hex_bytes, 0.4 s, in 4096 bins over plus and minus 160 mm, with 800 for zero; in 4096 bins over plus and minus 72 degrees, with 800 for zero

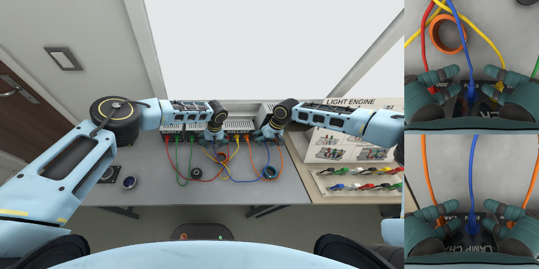R 307 555 376, -1 100 0, -100 -1 0, 34, tips 18 -25 110, 19 25 110, -19 26 110, -19 -25 110. L 50 555 365, 0 100 1, -100 0 -3, 34, tips 19 25 110, 19 -25 109, -19 -25 109, -19 25 109. Base. Head 0 52. Camera 593, 0 79 61, 100 0 0

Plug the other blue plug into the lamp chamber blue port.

B417F850D800800800B12800800800800800800800800800800800800B328BD50C802808812B17800800800800800800800800800800800800800800800800800
